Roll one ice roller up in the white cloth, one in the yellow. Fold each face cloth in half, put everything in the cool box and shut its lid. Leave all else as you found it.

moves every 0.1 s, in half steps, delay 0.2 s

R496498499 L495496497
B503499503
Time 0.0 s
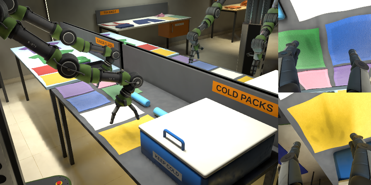C525 R480680552500600500595500532126t500425646i512574647m488574647e419593533 L440680678500600500405500468126t500575645i512426647m488426647e387584651

B510495510
B520491519
R502500499 B530486529
B538483537
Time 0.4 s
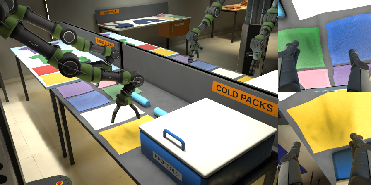C525 R482679554500600500594500534126t500425646i512574647m488574647e421593534 L440680680500600500406500466126t500575645i512426647m488426647e389583651

B544481542
B548480545
B549479546
L492496499 B546480545
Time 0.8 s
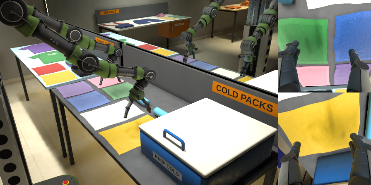C525 R500680570500600500590500543126t500425646i512574647m488574647e440592543 L445680691500600500410500456126t500575645i512426647m488426647e396582657

B542482541
B535485535
B527488526
B517492517
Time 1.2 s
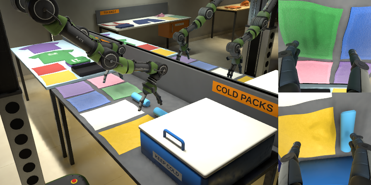C525 R518680592500600500584500554126t500425646i512574647m488574647e460593557 L448680705500600500416499446126t500575645i512426647m488426647e403583664

hold
hold
hold
hold
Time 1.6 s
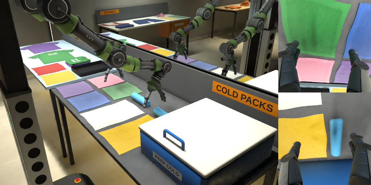C525 R523680599500600500582501558126t500425646i512574647m488574647e469594564 L449680710500600500418499442126t500575645i512426647m488426647e405583668

hold
hold
hold
hold
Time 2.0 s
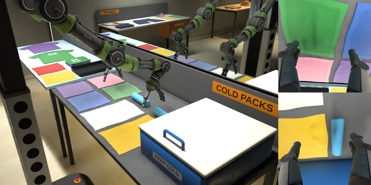C525 R522680599500600500582500558126t500425646i512574647m488574647e469593564 L447680709500600500418500442126t500575645i512426647m488426647e405583668

hold
hold
hold
hold
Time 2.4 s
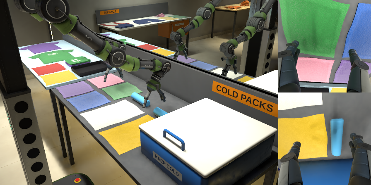C525 R522680599500600500582500558126t500425646i512574647m488574647e469593564 L448680709500600500418500442126t500575645i512426647m488426647e406583668

hold
R500498500501498498500t500501500i500499500m500499500 L498496496500502500500t500499500i500501500m500501500
R501492510506492490500t500509500i500491500m500491500 L496490495502512497500t500491500i500509500m500509500
R504484521514486480500t500512500i500488500m500488500 L493484491506524494500t500488500i500512500m500512500
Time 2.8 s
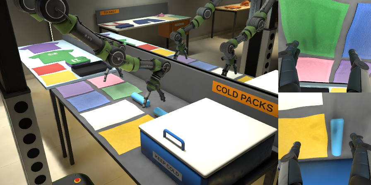C525 R522680599500600500582500558126t500425646i512574647m488574647e469593564 L448680709500600500418500442126t500575645i512426647m488426647e406583668

R501478526514478476500t500511500i500489500m500489500 L489480487508534491500t500489500i500511500m500511500
R496476526512470479500t500510499i500490499m500490499 L488478486511540490500t500489500i500511500m500511500
R492478525506464482500t500511500i500489500m500489500 L489480487511542490500t500489500i500511500m500511500
R490480524504460486500t500511500i500489500m500489500 L491482488512544491500t500489500i500511500m500511500
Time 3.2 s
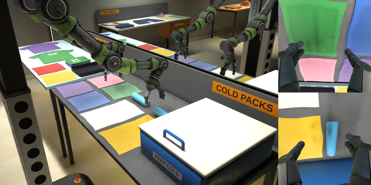C525 R523678603509599506576489564107t500437646i512561647m488561647e464598562 L448678709503600502412504453108t500563646i512438647m488438647e401592662

R488480523501458487500t500505500i500496500m500496500 L493482489511544493500t500489500i500511500m500511500
R487480522498454487500t500501500 L491480488511544493500t500489500i500511500m500511500
R488480521497452486500t500503500i500498500m500498500 L489478484510542494500t500489500i500511500m500511500
R486482520495452488500t500513500i500490500m500490500 L487480483512542495500t500489500i500512500m500512500
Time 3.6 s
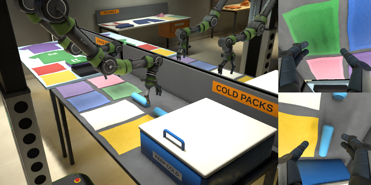C525 R522675607515598511559482578087t500448646i512551647m488551647e458602561 L447675707509599507404511476082t500550646i512451647m488451647e394602654

R486482520495450488500t500501500i500499500m500499500 L487480483511542497500t500489500i500511500m500511500
R483484520494450490500t500509500i500492500m500492500 L489482484513542498500t500494499i500504499m500504499
R485484521493450489500t500495500i500503500m500503500 L490482485512542500500t500498500i500502500m500502500
R487484522492450490500 L490484485512544500500t500495499i500504499m500504499
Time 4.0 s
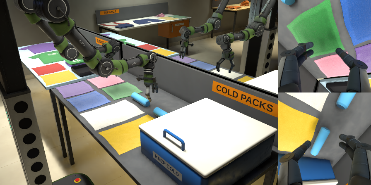C525 R520672610518597513535481592076t500453646i512547647m488547647e453605561 L445672705514599510401514500056t500537646i512464647m488464647e387608647

R487486522490450489500 L489484484511544502500t500487498i500510499m500510499
R487486525491450492500 L487484483508544502500t500498500i500501500m500501500
R486486524491452492500 L487484483507542504500i500499501m500499501
R486486527490452494500 L487484483509542505500t500506501
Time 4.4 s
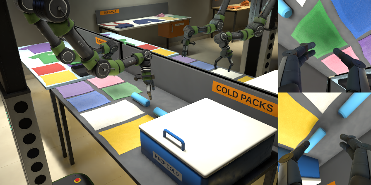C525 R518670614519597514507484599081t500450646i512548647m488548647e448607562 L444670703516598512404513524042t500529645i512470646m488470646e382612641

R485488526490454494500 L488484481509542505500
R486488527490452494500 L486484480508544507500
R486488527490452494500 L484484479506544506500
R485486529490452494500 L482484480508544507500
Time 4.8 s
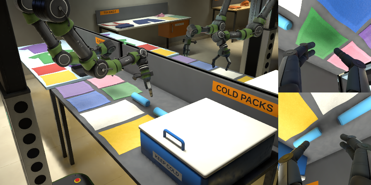C525 R516668619519597514480490598082t500450646i512549647m488549647e445608563 L442667700517598512412509547049t500534645i512467647m488467647e378615636

R484486530489454496500 L481484477506544506500
R484488530490454497500 L479486476508544507500
R486488531490452497500 L480486474506544506500
R487490530490452497500 L479486473505544508500
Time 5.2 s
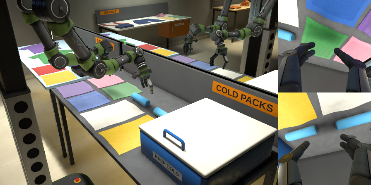C525 R514666623518598513455497589082t500450646i512549647m488549647e443608564 L440665697516598511426504567050t500534645i512467647m488467647e372617632

R486490531489452498500 L479486473505542508500
R484490530489452498500 L477486472505544508500
R484490530489452498500 L477486472505544508500
R483492532489452498500 L475488471505544508500
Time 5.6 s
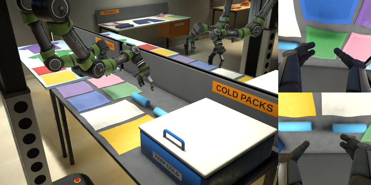C525 R512665629516598511434502575082t500450646i512549647m488549647e441608565 L436663693515598510444500583050t500534645i512467647m488467647e366619627

R483494532491452499500 L474488469505544508500
R485494533491452499500 L474490469503544507500
R485494533492452498500 L473490468503544507500
R485496533492452498500 L473490468503544507500
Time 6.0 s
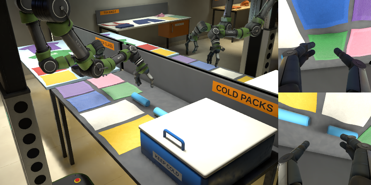C525 R510664634514599509416506554082t500450646i512549647m488549647e439608566 L433661689513599509466495594050t500534645i512467647m488467647e359620623

R485496533493452500500 L474490466503544507500
R485498533493454500500 L474492466503542507500
R485496533493454500500 L473492463503542507500
R485498533493452500500 L471494462502542508500
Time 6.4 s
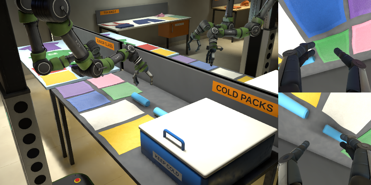C525 R508663639511599508405509530082t500450646i512549647m488549647e438608567 L428660684511599508490493599050t500534645i512467647m488467647e352621618

R485498533492452502500 L471492459500544507500
R485498533492452502500 L468494456500544507500
R486496536493452503500 L467494455499544506500
R486496536493452503500 L466494452499544506500
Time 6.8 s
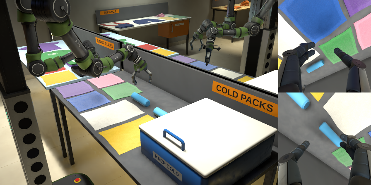C525 R505663645509599506400509504082t500450646i512549647m488549647e438608568 L424659678508599507514492599050t500534645i512467647m488467647e345621614

R486496536495452504500 L466492452498544508500
R486498536494452506500 L465494449498544508500
R486498536494454506500 L463494448498544508500
R485498537494454506500 L462496447498542508500
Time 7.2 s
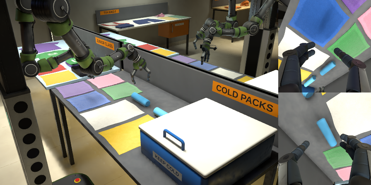C525 R503663651506600504403506477082t500450646i512549647m488549647e439607570 L419658671506600504538494592050t500534645i512467647m488467647e337620609

R485498537495452504500 L462496447496542507500
R485496537497452505500 L463496445495542509500
R487498525497464505500 L472498458496532507500
R494496515 L483498474498520503500
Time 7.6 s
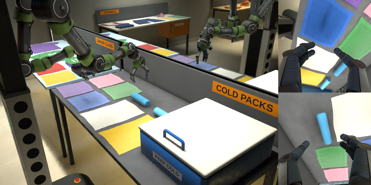C525 R501663657502600501412502452082t500450646i512549647m488549647e440604573 L413658662502600502558497581050t500534645i512467647m488467647e329618605

hold
hold
hold
hold
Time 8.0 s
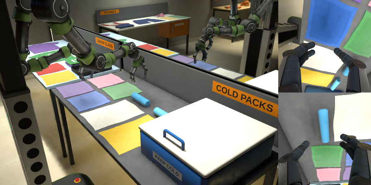C525 R500662660500600500419500442082t500450646i512549647m488549647e442603575 L410657658500600501568500574050t500534645i512467647m488467647e324616602

hold
hold
R496498495 L498498496
L499498495
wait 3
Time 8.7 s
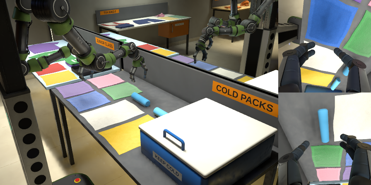C525 R499662660500600500418500442082t500450646i512549647m488549647e441603575 L410657658500600500567500574050t500534645i512467647m488467647e324616602

hold
R499506497e502506501 L498506499e503508499
R499518497e502520501 L498518499e503522499
R499538497e502538501 L498538499e503540499
R499554497e502550501 L499554497e502552501
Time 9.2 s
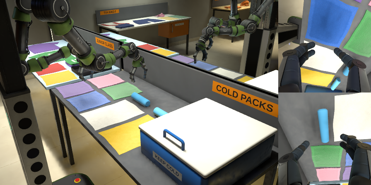C525 R499663660500600500419500442082t500450646i512549647m488549647e441603575 L410658658500600500567500574050t500534645i512467647m488467647e324616602

R499568497e502556501 L499568497e500556500
R499564497e502556501 L499566497e500558500
R499560497e502556501 L499560497e502558501
R499556497e502556501 L499556497e502558501
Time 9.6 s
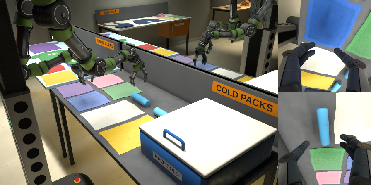C525 R499672660500600500419500442082t500450646i512549647m488549647e441610575 L410667658500600500567500574050t500534645i512467647m488467647e324623602

R498556499e502556501 L499556497e502558501
R498550499e502556501 L499552497e503558502
R498538499e500552500 L498538499e504554500
L498520499
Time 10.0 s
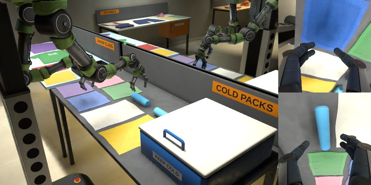C525 R499681660500600500419500442082t500450646i512549647m488549647e441619575 L410676658500600500567500574050t500534645i512467647m488467647e324632602

hold
hold
hold
R499510497
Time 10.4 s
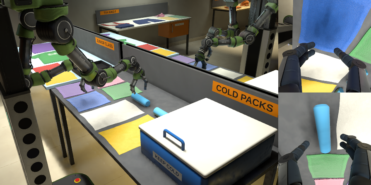C525 R499685660500600500418500442082t500450646i512549647m488549647e441626575 L410680658500600500567500574050t500534645i512467647m488467647e324639602

R500522496
R502534497
R502542497
R502548497
R502552497
